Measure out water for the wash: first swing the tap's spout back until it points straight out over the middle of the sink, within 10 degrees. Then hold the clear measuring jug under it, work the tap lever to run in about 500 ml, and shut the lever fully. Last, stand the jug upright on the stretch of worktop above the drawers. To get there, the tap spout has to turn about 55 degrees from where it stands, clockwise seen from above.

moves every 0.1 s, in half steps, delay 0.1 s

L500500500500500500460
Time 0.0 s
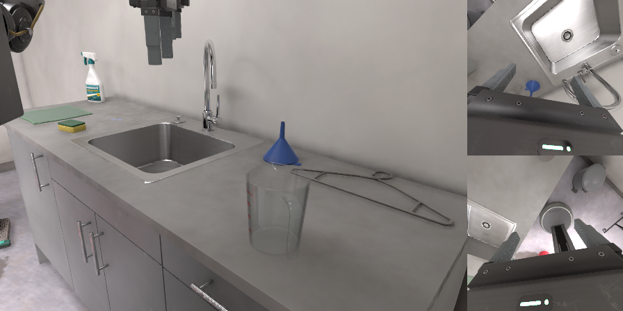C521 R464517409500600500502500400110e425431353 L453511515500600500498500600110e390435515

R500500492 L500500500502504500460
R500500480500502500500 L499504504502508502460
R501502455500506500500 L498508509507518505500
R504502430500512500500 L497512515512528508460
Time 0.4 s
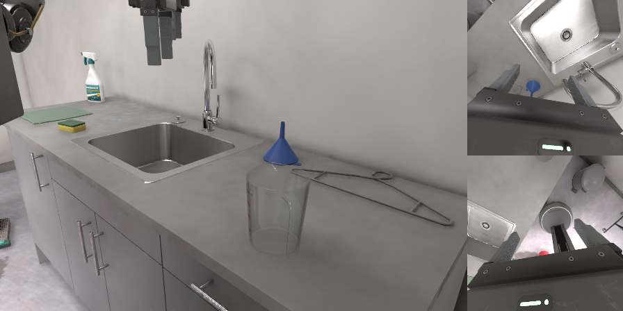C521 R464517407500600500501500400110e425430352 L453512516499600501501499600089e390435515

R505504403500516500500 L495514517516536509473
R506504387500518500500 L496516519516538509500
R506504378500518500500 L496518519516538509500
R505504379500518500500 L496518523516538509500
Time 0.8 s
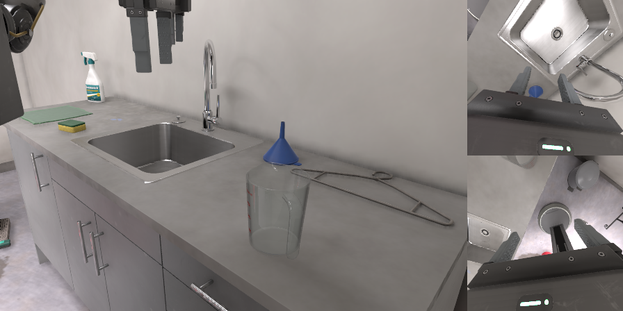C521 R465518386500600500490500401110e426426334 L452515520495599512527490596055e394433512

R505504379500518500500 L496518523516540509500
R505506379500520500500 L496518523516540509500
R506504378498520500500e497502401 L496516521516540511500
R506504378498520500500e500512396 L496514521518538511500
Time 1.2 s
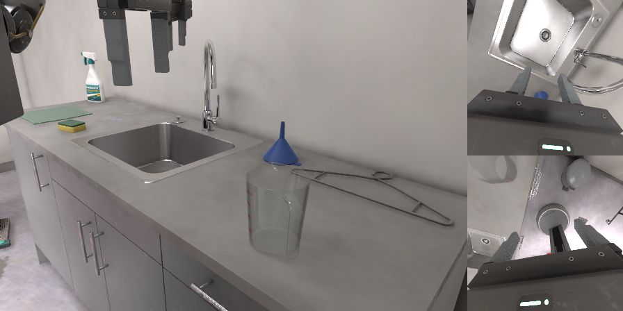C521 R466519364500600500477501403110e426425315 L451518525493597524551483584055e396432509

R506504378498518500500e503522391 L498516521518538509500
R506506378500518500500e497524393 L498518523516538509500e506510509
R506506385500518500500e496528399 L498518523516540509500e503516518
R504504395498516500500e492530410 L498516523516540509500e503514516
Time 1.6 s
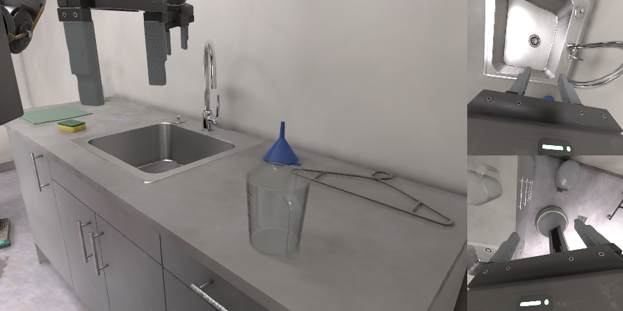C521 R467520344500600501467501406110e426428299 L451521528495594535569479569055e397432509

R502504418498512500500e496528429 L498516523516540509500
R503502442498508500500e499522451 L500516522516538509500
R502502467500506500500 L500516522516538509500
R502500487 L500518522516540509500
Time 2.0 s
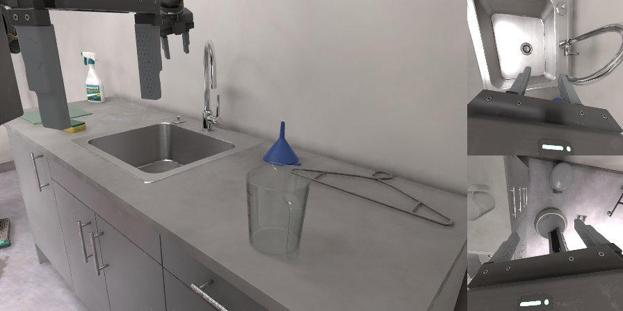C521 R468520329500600500460500408110e425433284 L451524532499589545586477546055e398434511

L500518522516538509500
R500498502498500500500 L500518522516538509500
L504516520516540509500
R500500500 L507516517516540511500
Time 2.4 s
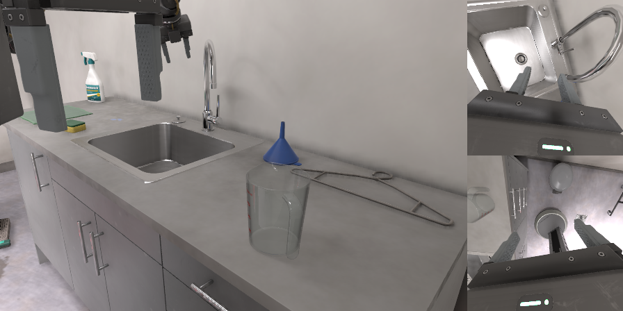C521 R468520328500600500459500409110e425434283 L451527536507584554596479521055e398435512

L515516513516538511500e505518517
L523516512516538509500e509530525
L532518508516540509500e513530524
L538518507516540509500
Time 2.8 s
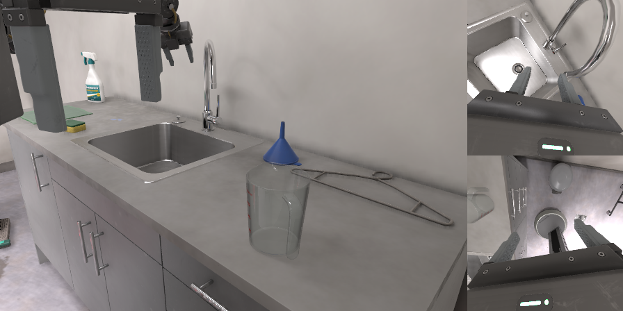C521 R468520328500600500459500409110e425434283 L455531539517578560599486491055e399440516

L551520500516540509500
L564520495516538509500
L574524493516538509500e544538508
L579530499516536507500e544548514
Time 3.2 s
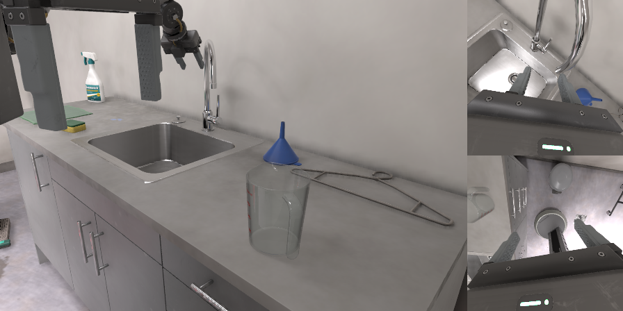C521 R468520328500600500459500409110e425434283 L464534539526574562594493468055e404442516

L570540513511528506500
L556544528507520503500
L540548535502510502500
L531548541502504500500
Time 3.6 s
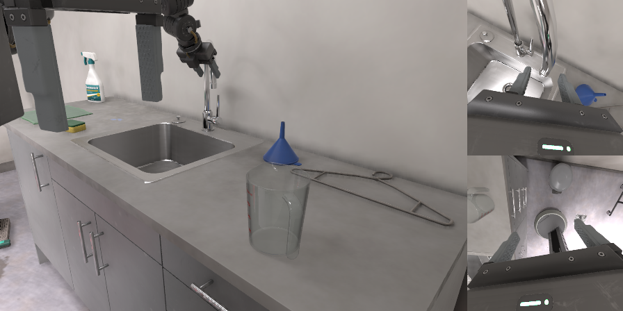C521 R468520328500600500459500409110e425434283 L477542542534571562588500452055e412450518

L522544537
L516536531
L510522518
L504510509
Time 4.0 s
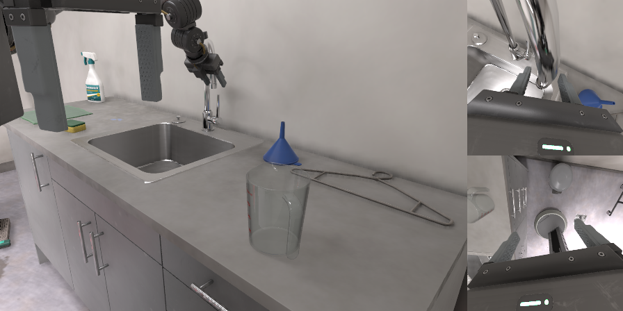C521 R468520328500600500459500409110e425434283 L481550548534571562587500451055e416458521

hold
L500498500500500500460
L500498498500500500460
L500498498500500500460
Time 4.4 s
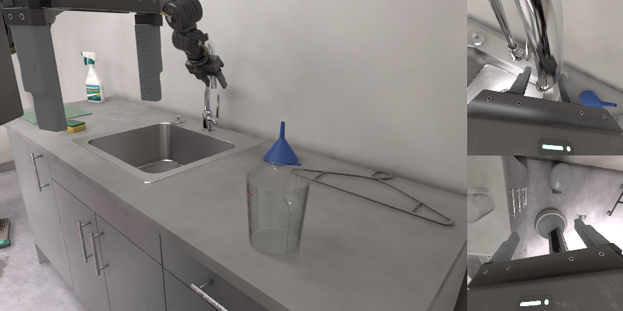C521 R468520328500600500459500409110e425434283 L482550549534571562587500451054e416459521

L500500500
L500500500500500500461
hold
hold
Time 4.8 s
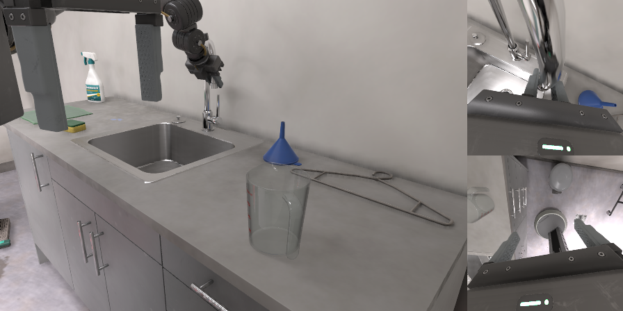C521 R468520328500600500459500409110e425434283 L482550549534571562587500451023e416459521

hold
L485500497500502500500
L468500494500506500500
L450500494500508500500
L440500496500506500500
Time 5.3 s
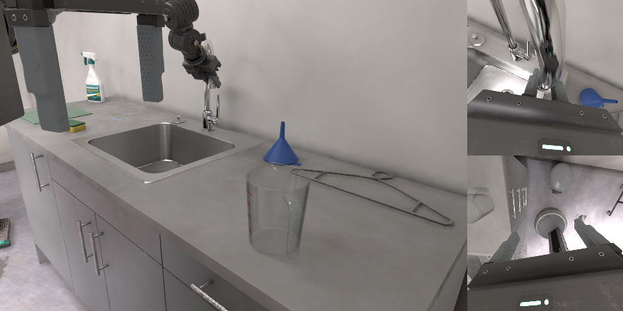C521 R468520328500600500459500409110e425434283 L479550548537570561585500448023e413458523

L433500501500506500500
L432500505500506500500
L429500512500508500500
L426498519498508500500
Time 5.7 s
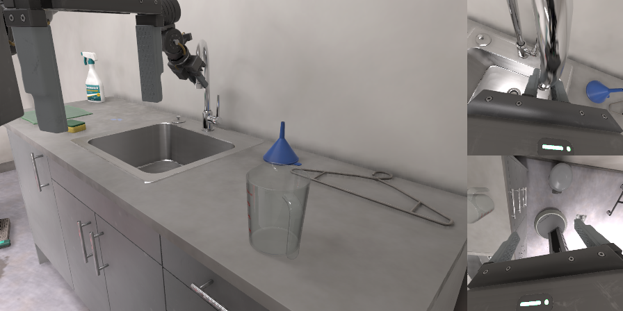C521 R468520328500600500459500409110e425434283 L467550547541570558582500442023e401459530

L425498525498508500500
R496498501 L428498529500506500500
L433498534500506500500
L440500534500508500500
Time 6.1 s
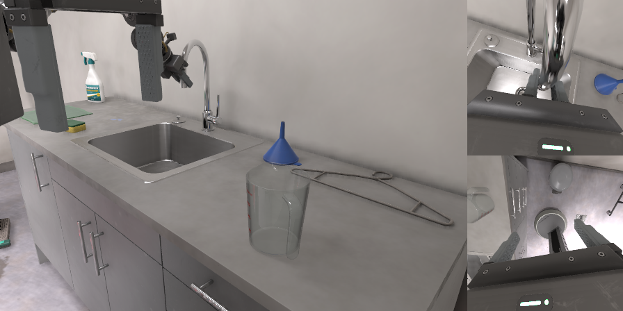C521 R468520328500600500459500409110e425434283 L453550552545571554577500436023e376467540

R500500500 L444500538500508500500
L449500539500506500500
L452500538500504500500
L460500536500502500532
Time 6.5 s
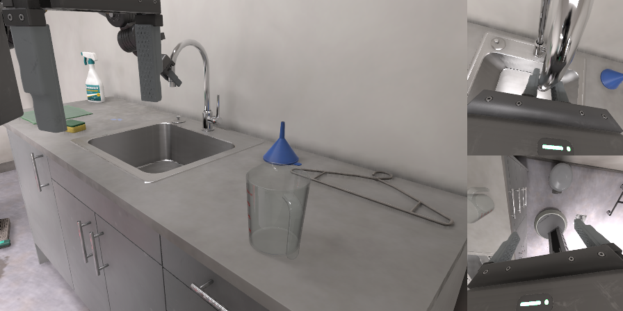C521 R468520328500600500459500409110e425434283 L445550557549571551573500431023e362467540

L474500525500500500500
hold
hold
L500500500
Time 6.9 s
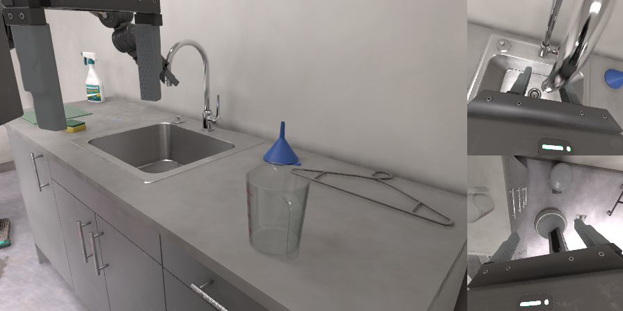C521 R468520328500600500459500409110e425434283 L440550561549571551572500430055e356465538

hold
hold
hold
hold
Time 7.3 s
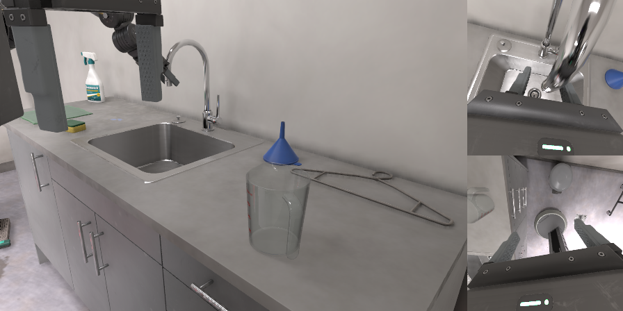C521 R468520328500600500459500409110e425434283 L440550560549571551572500431055e356465538

hold
hold
L495490493
L487478484
L474460471500502500500
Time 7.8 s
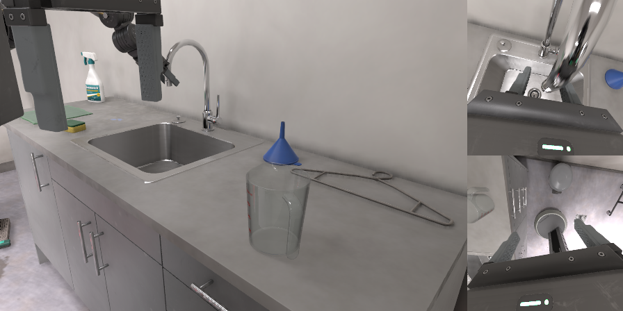C521 R468520328500600500459500409110e425434283 L440550560549571551572500431055e356464538

L466450454500504500485
L477456433500516502500
L496476417501528504500
L519500413501538506500
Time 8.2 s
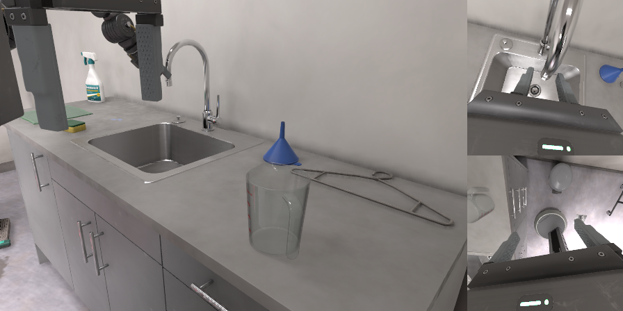C521 R468520328500600500459500409110e425434283 L435542550552571548568501427040e350456533

L532518416501540506500
L539528421501542506500
L539528421503542504500
L539528417503544504500
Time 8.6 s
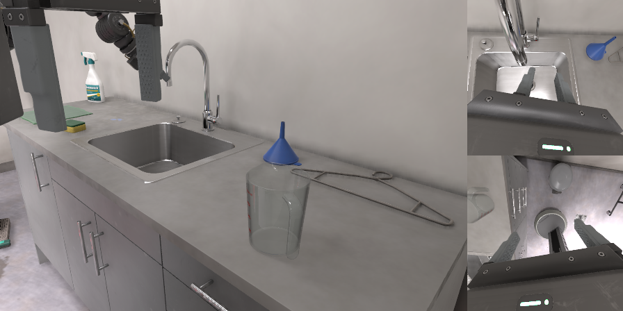C521 R468520328500600500459500409110e425434283 L441545535560572535547504412040e352462536

L536526415503542504500
L536526415501542506500
L537526417501542506500
L537528419501544506500
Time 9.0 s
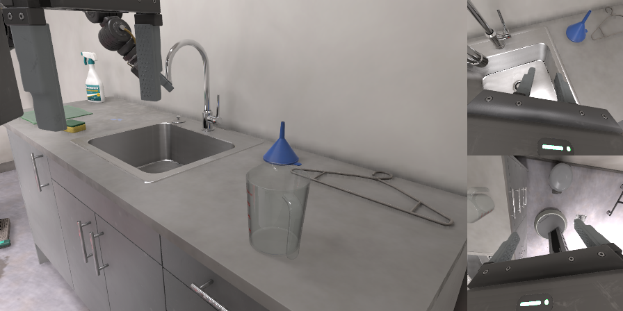C521 R468520328500600500459500409110e425434283 L447549521565573521524506403040e357468540

L537528417501544504500
L535528418501542504500
L534526416501542504500
L533526418503540505500
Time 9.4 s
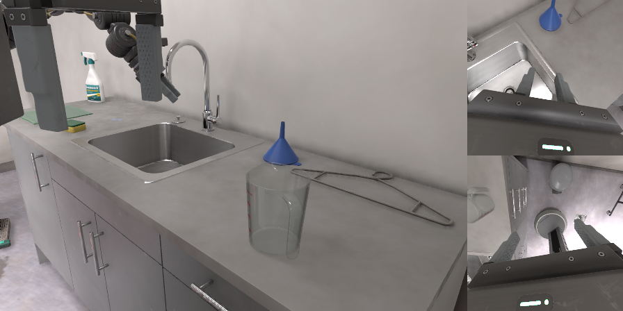C521 R468520328500600500459500409110e425434283 L454554506566575503496507400040e365481544

L533524420503540504500e569680509
L535526420501538504500e586686489
L537524411501540504500e600642472
L543522398503542505500e619594464
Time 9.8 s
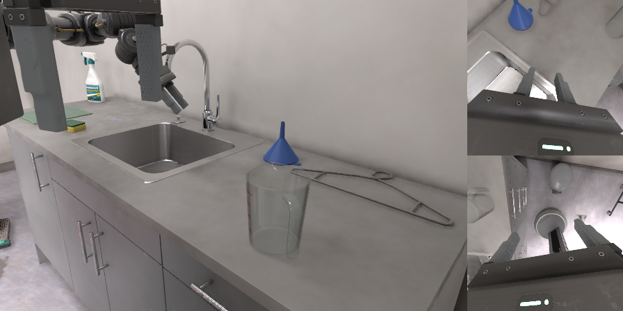C521 R468520328500600500459500409110e425434283 L460559491562577487470508405040e378510546

L545520389503542505500e620554460
L548518384503540505500e623530453
L546514383503536504500e619514450
L546508385503532504500e618498446
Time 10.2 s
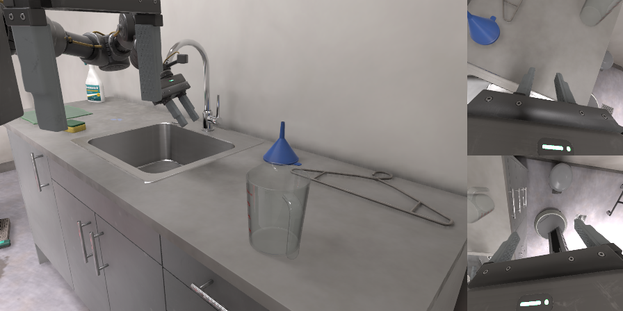C521 R468520328500600500459500409110e425434283 L469564468553580471443508418040e406524536

L548506384501528504500e615486441
L549500386500524502500e608470438
L550498384500520502500e603462435
L550494384500518502500e600454427
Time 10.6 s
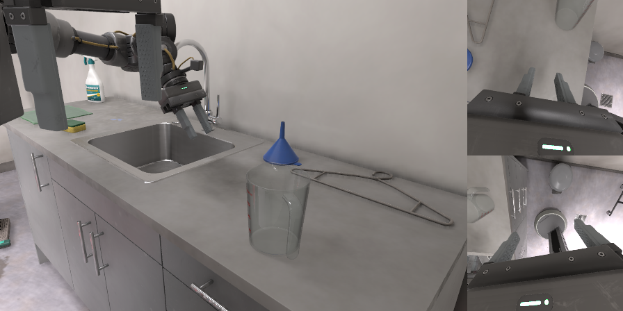C521 R468520328500600500459500409110e425434283 L479565447546581463429508430040e426520524

L550494384500516502500e594456420
L549494386500516502500e586472412
L549494386500516502500e578490409
L549494386500516502500e572498400
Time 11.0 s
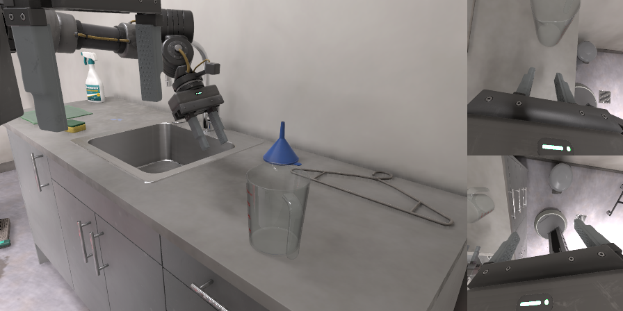C521 R468520328500600500459500409110e425434283 L487564428541582460423507437040e440514512

L549494388500514500500e564494400
L546494393500514500500
L543494400500514500500
L533494422500510500500
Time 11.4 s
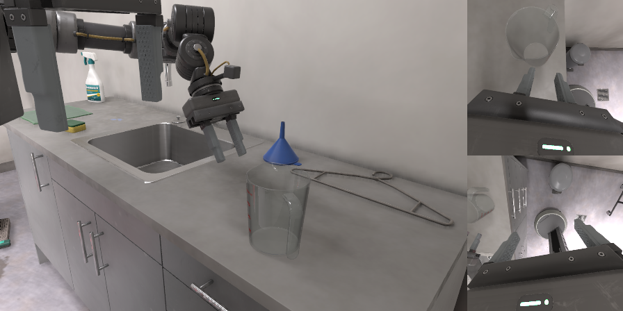C521 R468520328500600500459500409110e425434283 L496563407536583456417506445040e452513494

L522496449500506500500
L509498476500504500500
hold
L500500500
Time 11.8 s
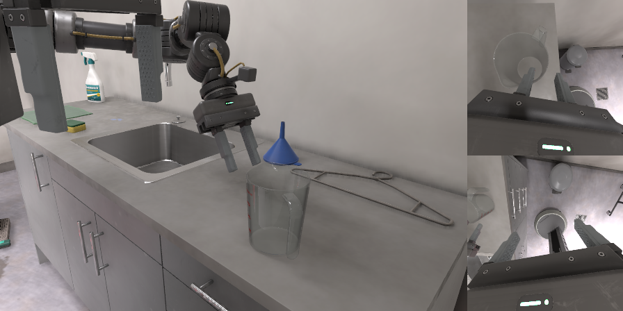C521 R468520328500600500459500409110e425434283 L501562395533583455414506449040e457512483

hold
hold
L503508495500498500500
L506518489500494500500
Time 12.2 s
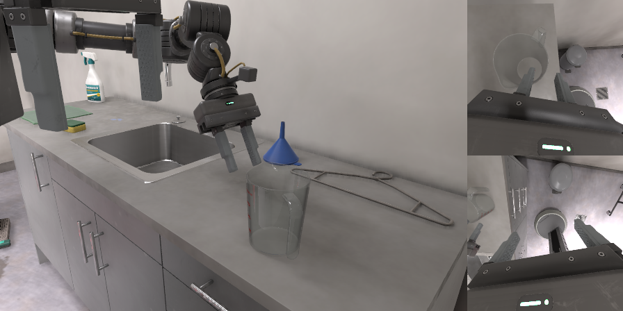C521 R468520328500600500459500409110e425434283 L501562395533583454414506450040e457512483

L510534478500492500500
L514546469500490500500
L517554464500492500500
L520554467
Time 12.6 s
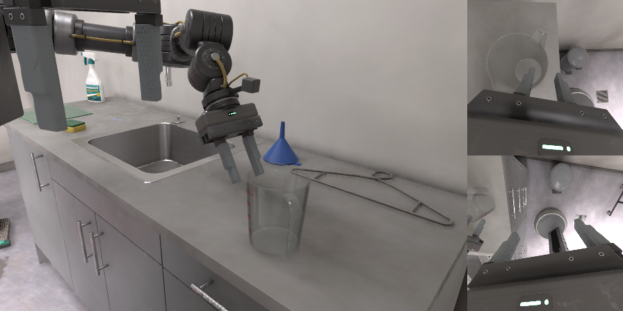C521 R468520328500600500459500409110e425434283 L503568392534583456416506446040e458515479

L518544476
L513530485
L507514495
hold
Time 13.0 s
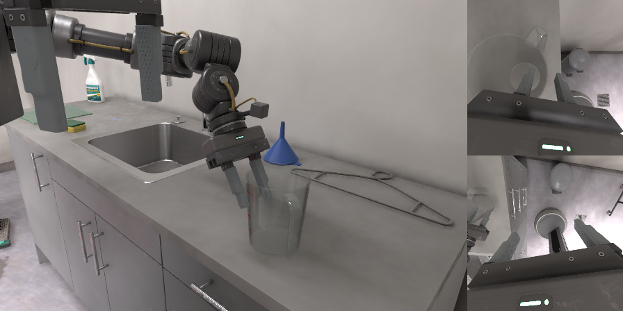C521 R468520328500600500459500409110e425434283 L507577387535583457417506444040e459521473

hold
L500500500500498500460
hold
hold
